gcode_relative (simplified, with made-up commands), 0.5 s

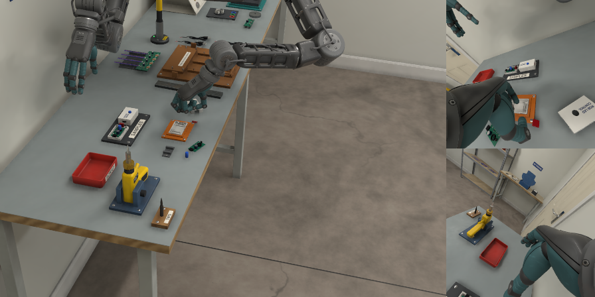R 609 -184 1038, 0 0 -100, 100 0 0, 96, tips 15 -12 123, 21 106 124, 4 106 125, -13 107 122. L 401 62 854, -10 2 -99, -53 85 7, 19, tips 17 -24 107, 17 -72 108, 6 -44 74, -10 -40 66. Base. Camera 1992 475 1869, -80 -15 -57, -22 98 4

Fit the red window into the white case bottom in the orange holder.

T2 G91 G1 X-4.7 Y4.2 Z-5.9 A-1.2 B-5.2 C-34.3 S12.8
T2 M100 (thumb) 0.1 -3.9 -0.5
T2 M100 (index) 0.7 5.5 -0.7
T2 M100 (middle) 0.0 0.0 0.8
T2 M100 (ring) 0.0 0.3 0.2
